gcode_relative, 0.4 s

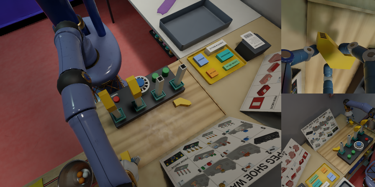R 656 -36 94, -22 0 -98, -92 34 21, 39, tips 0 -25 145, 26 15 146, -24 14 146. Base. Camera 659 69 726, -37 14 -92, 48 87 -6

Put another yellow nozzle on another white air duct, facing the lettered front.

G91 G1 X0.0 Y0.0 Z0.0 A0.0 B0.0 C0.0 S24.1
M100 (base) -0.6 74.7 0.0
